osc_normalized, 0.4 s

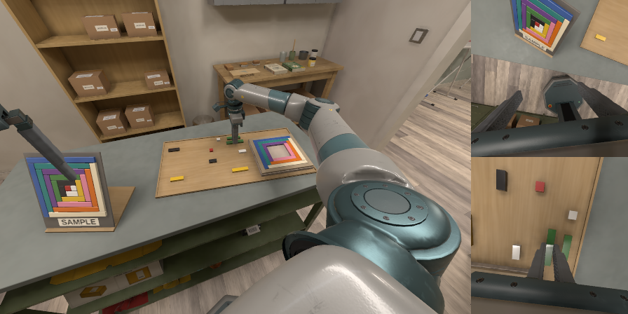R 658 -497 887, 0 0 -100, 88 -48 0, 16. L 494 123 1183, 0 0 -100, 0 -100 0, 128. Base. Head -40 44. Camera 119 -54 1440, 55 -46 -70, -64 -77 0

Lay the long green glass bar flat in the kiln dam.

[-0.276, -0.192, 0.201, -0.042, 0.016, 0.001, 0.99, 0.000, 0.000, 0.000, 0.000, 0.000, 0.000, -1.00, 0.000, 0.000, 0.000, 0.000, 0.000]
